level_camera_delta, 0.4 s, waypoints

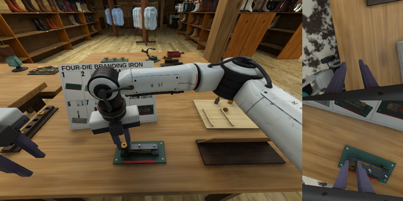R -100 381 211, 0 100 0, 97 0 23, 21. L -348 345 133, 0 100 0, -2 0 100, 38. Base. Head -9 39. Camera 443, 0 63 78, 100 0 0

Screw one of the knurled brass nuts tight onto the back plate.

R499501501500610500490 L500500500500499499500 B500500500
